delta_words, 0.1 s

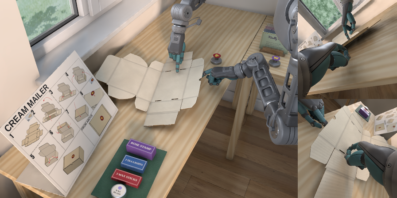R 120 823 1212, 8 98 19, -36 20 -91, 0, tips 32 78 95, 28 110 122, 5 40 64, -10 37 59. L 256 860 1064, -33 94 8, 91 34 -22, 0, tips 33 -78 94, 29 -110 121, 6 -40 64, -10 -38 59. Base. Camera 873, -2 66 75, 100 2 0

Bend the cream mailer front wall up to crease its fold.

R right 8 down 22 near 1 tipaway 0t500500500i500500500m500500500r500500500 L right 0t500501500i500499500m500500500r500500500 B500500500
